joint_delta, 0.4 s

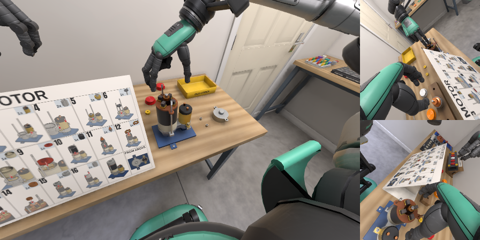R joints 132 58 -107 107 136 -71 -46, 425 -136 240, 0 -2 -100, -1 100 -2, 90, tips 15 -6 124, 24 99 125, 6 99 125, -10 40 66, -21 39 60. L joints 103 43 -57 79 116 -100 -41, 495 163 327, 1 0 -100, -1 100 0, 36, tips 15 -21 124, 24 -73 125, 6 -72 125, -10 -40 66, -22 -39 59. Torso joints 234. Base. Camera 136 -33 423, 60 -30 -74, -39 -92 5

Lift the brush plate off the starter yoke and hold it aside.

R464497475536467569498499t500500500m500500500r500500500l500501499 L500501500500500500500501t500501500i500500500m500500500r500500500l500500501 B500500500
